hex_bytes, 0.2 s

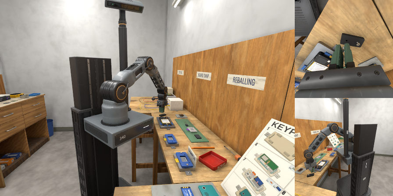R 131 382 1185, 1 100 1, 53 -1 85, 8. Base. Camera 434, 0 22 98, 100 -1 0

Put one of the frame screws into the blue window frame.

6D463B7387FF805623F09800800800
